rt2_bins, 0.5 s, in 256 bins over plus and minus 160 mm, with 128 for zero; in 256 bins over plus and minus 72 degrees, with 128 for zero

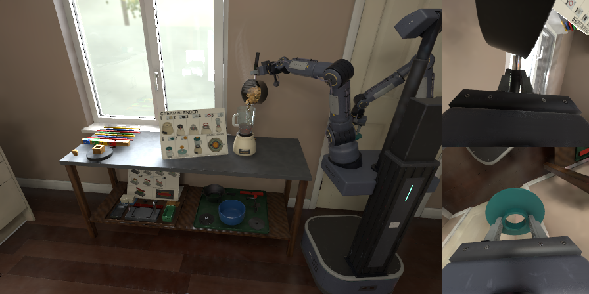R 342 -34 149, 23 -12 -97, 46 89 0, 55. L 438 589 502, 77 56 -31, -59 81 -2, 19. Base. Camera -1026 864 811, 88 -5 -48, -6 -100 0

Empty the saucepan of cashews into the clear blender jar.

0 128 128 128 128 128 128 151 110 151 123 111 115 129 255 128 128 128
